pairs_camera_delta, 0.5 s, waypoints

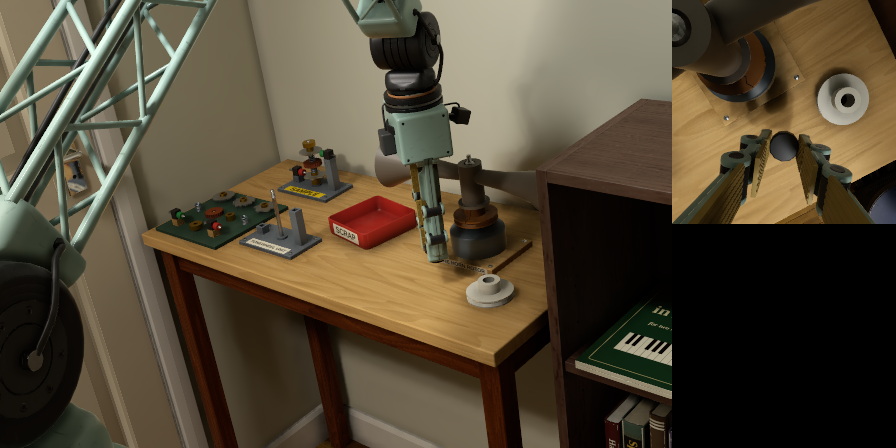R 160 28 1588, 17 89 41, 14 40 -91, 33. Camera 794, -17 -89 -42

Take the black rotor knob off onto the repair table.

position x=+4 y=+39 z=+16 rotation rx=+1.6 ry=+5.9 rz=+2.6 grip=-10
